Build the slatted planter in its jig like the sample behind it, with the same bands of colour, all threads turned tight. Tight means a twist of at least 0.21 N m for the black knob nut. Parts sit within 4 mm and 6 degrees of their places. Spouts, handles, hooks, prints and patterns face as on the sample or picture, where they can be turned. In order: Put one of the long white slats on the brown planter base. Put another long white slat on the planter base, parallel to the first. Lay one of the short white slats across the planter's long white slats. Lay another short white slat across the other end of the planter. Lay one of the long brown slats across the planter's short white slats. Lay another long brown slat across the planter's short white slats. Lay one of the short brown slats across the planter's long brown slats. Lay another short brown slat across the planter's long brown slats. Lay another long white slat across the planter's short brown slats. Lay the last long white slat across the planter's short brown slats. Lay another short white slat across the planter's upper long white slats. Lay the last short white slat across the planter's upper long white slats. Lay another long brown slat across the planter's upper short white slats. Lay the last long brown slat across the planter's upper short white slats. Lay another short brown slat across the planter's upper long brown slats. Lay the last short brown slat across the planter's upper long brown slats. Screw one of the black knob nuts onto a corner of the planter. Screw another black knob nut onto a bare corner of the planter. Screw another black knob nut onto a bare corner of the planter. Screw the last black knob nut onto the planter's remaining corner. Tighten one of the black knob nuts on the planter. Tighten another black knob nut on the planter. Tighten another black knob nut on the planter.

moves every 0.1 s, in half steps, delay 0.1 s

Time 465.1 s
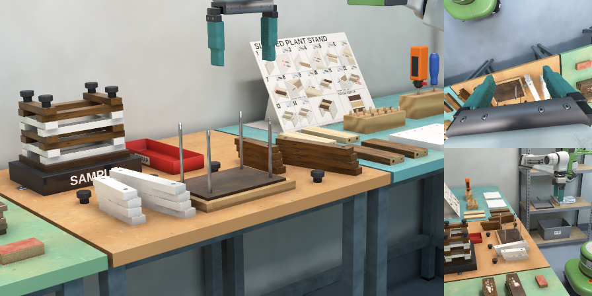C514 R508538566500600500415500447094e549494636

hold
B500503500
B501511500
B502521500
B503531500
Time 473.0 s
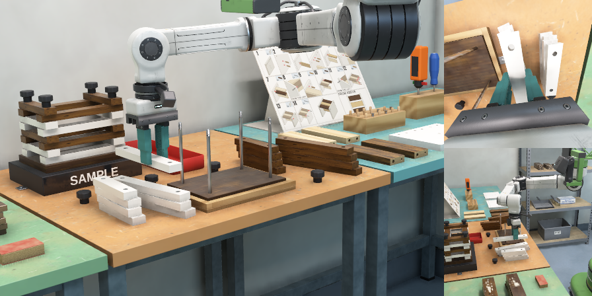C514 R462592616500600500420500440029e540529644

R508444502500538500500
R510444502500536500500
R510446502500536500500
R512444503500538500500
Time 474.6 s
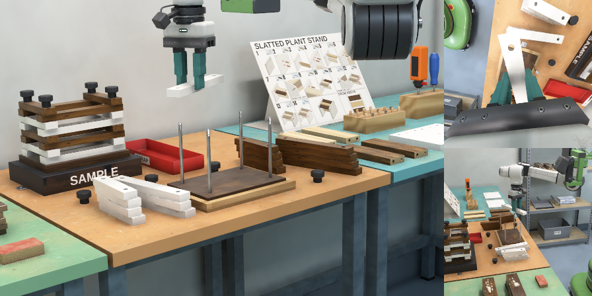C514 R483557623499600500410499543029e562510646

R551520515500538500500
R548526516500536500500
R546532515500536500500
R542546513500530500500
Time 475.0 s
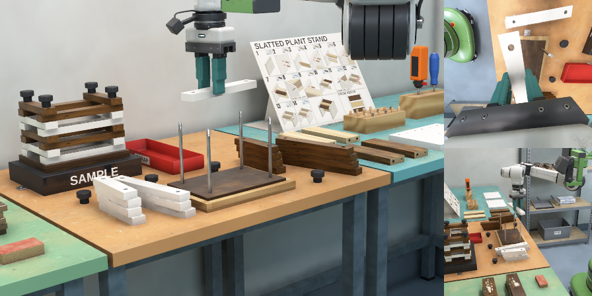C514 R493561626500600500425500566029e573511646

R536556512500522500500
R523556508500512500500
R510544502
R501524498
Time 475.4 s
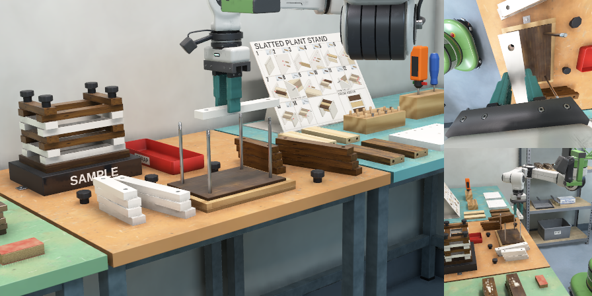C514 R501572629500600500437500578029e582517645

hold
hold
hold
R500506500
R502518501
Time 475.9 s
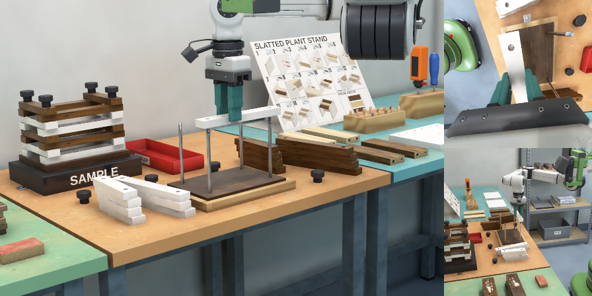C514 R501575629500600500437500578029e582519645

R502528501
R500536500
R500556500
R500576500
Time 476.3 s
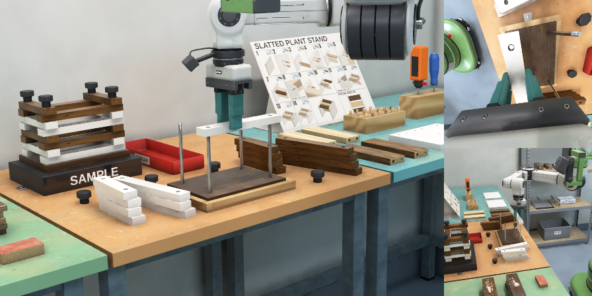C514 R501580629500600500437500578029e582522645

R500588500e499554497
R500590500e500558496
R500586500e496554494
R500574500
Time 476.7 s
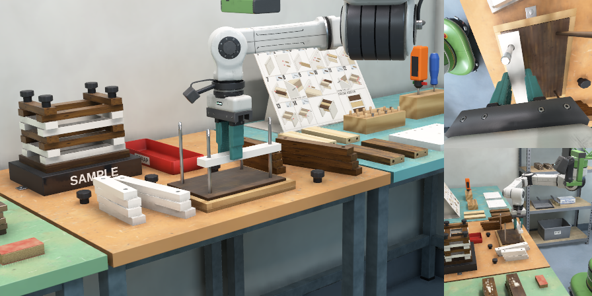C514 R501598629500600500437500578029e582532645

R501554498
R501534498500500500519
R500516500
hold
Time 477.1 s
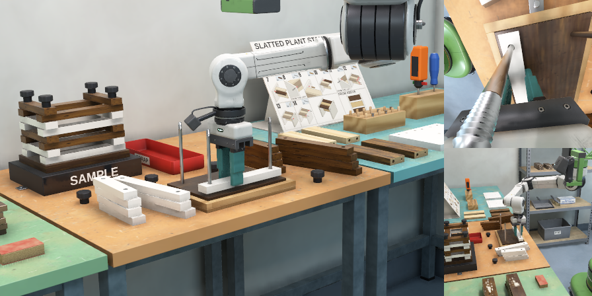C514 R501610629500600500437500578029e581539644

hold
hold
hold
hold
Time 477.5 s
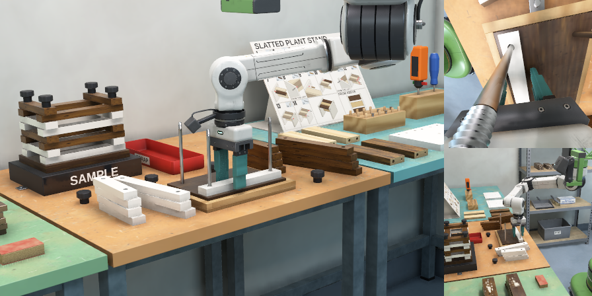C514 R501611629500600500437500578048e581540644

hold
R500480500
R500456500
R500426500
R498408499500502500500
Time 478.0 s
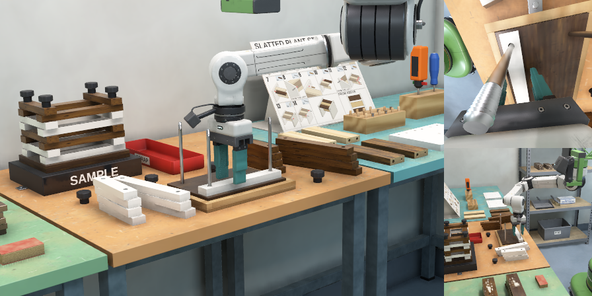C514 R501607629500600500437500578048e581537644

R498404499500514500500
R494410499500526500500
R487422499500534500500e485462504
R481432498500536500500e478468505
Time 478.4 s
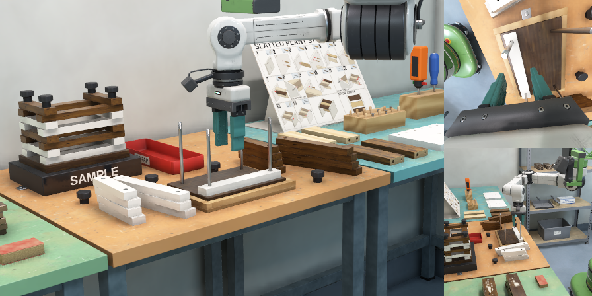C514 R500588629499600500445500583048e581526645

R473440496498538499500
R464444497500538500500
R453456496500538500500
R445466494500540500500
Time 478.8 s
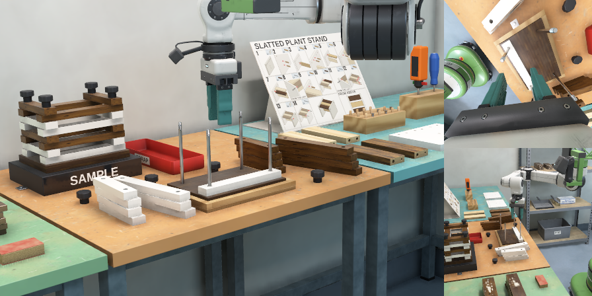C514 R495575628500600500469500595048e576519646

R439482494500540500500
R434492494500538500500
R434504494500538500500
R434514494500538500500
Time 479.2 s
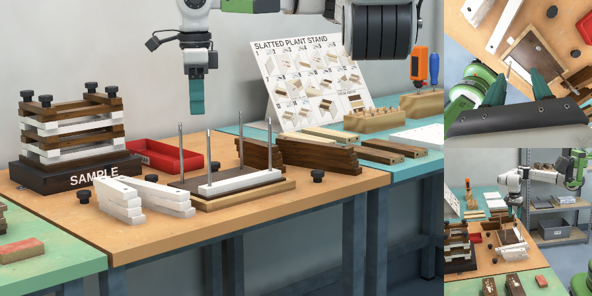C514 R483570627500600500497500600048e563516647

R436522495500538500500
R441528495500538500500
R443532495502538501500
R445536494502538501500
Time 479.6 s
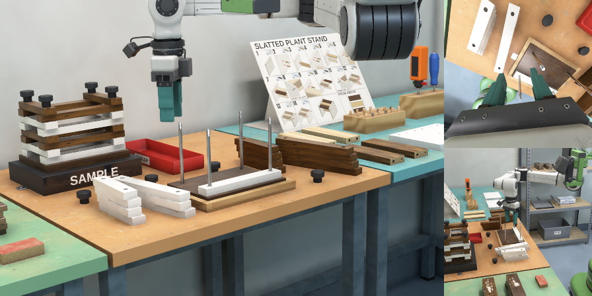C514 R469574626500600499524500597048e549517646

R447540495502538501500
R453546496500538500500
R458550496499538502500
R464552497500536500500e467536489
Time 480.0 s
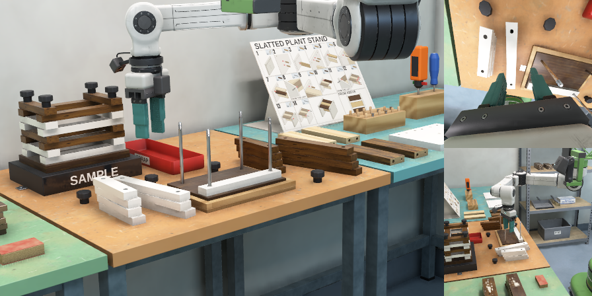C514 R458583625501600500550500587048e538521644

R475548497500524500500e476536491
R486540498502512501500
R496522500
R500508500500502500500
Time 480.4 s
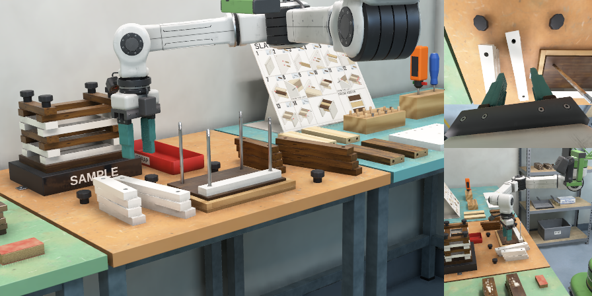C514 R453593625500600500565500576048e533528642

R500500500
hold
hold
R502516501
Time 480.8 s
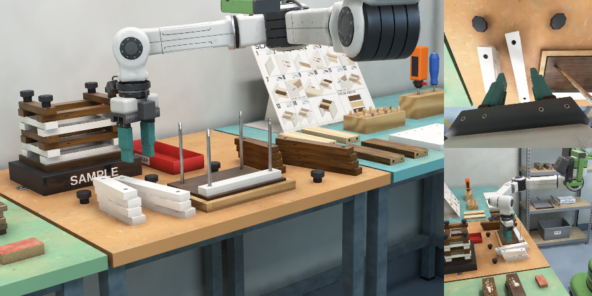C514 R452594625501600500566500575048e533529642

R502536501
R503556499
R501562498
R500554500
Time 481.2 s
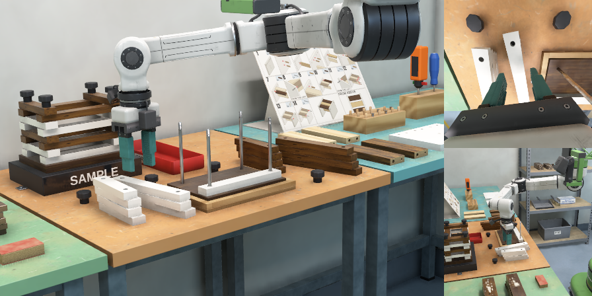C514 R453600625501600500566500575048e533532641

R498538499
R500520500
hold
hold
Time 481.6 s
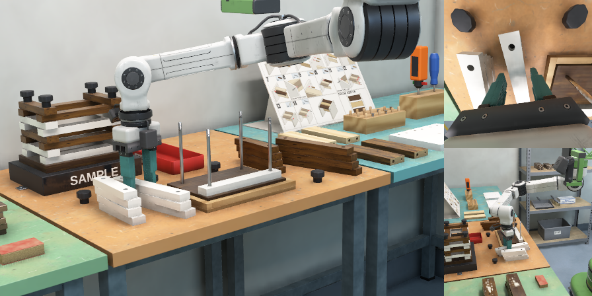C514 R453609625501600500566500575048e532537641

R500498500501500503460
R500498500501500503460
R501498498500500500460
hold
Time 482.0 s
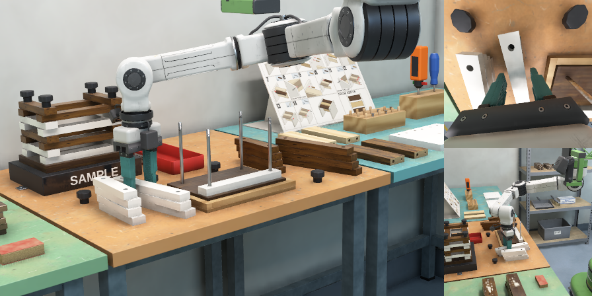C514 R453609625499600500566500575048e533537641

R500500500500500500460
hold
hold
hold
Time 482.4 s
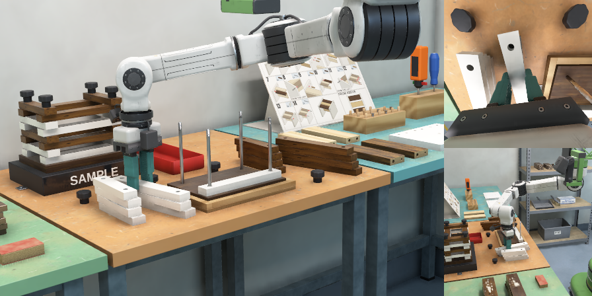C514 R453609625500600500566500575029e533537641

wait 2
R500480500
R500456500
R500426500
R500406500
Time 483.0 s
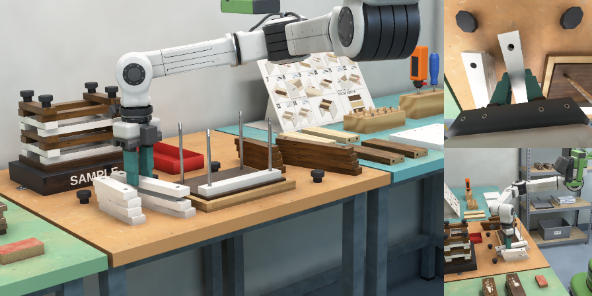C514 R453605625500600500566500575029e533534641

R500394500500494500500
R502398501501484498500
R504410502499474497500
R504422502498466499500
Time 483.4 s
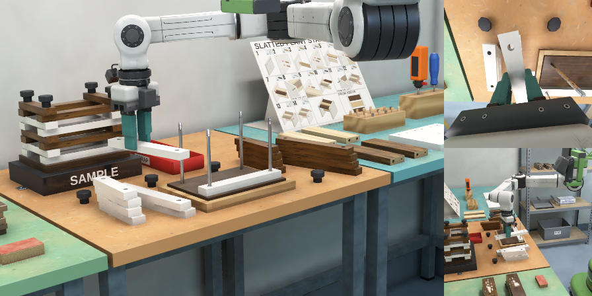C514 R453585625500600501562500579029e534523642

R505430503500462500500
R507432503500462500500
R510430507500462500500
R513432510500462500500
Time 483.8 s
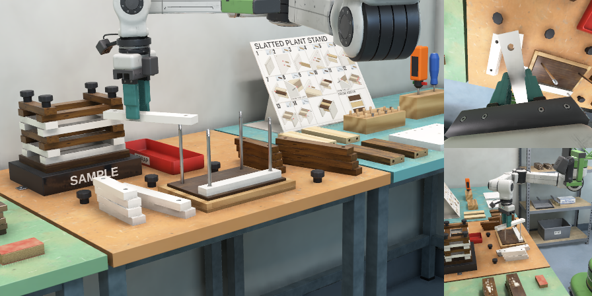C514 R454570626500600500540500592029e535515642

R516434512500462500500
R523438517500462500500
R532444521500462500500
R538452527500462500500
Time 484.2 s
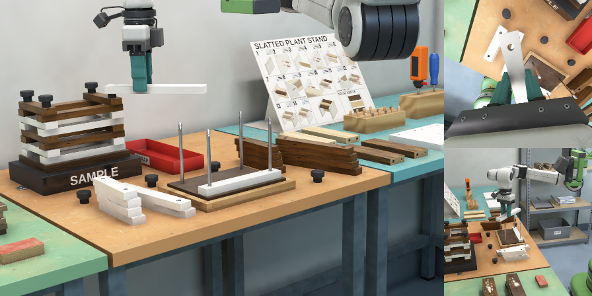C514 R457556628500600500513500599029e538508643

R547470533501462498500e546498510
R553488538500462500500
R555508539500462500500
R553522538500462500500
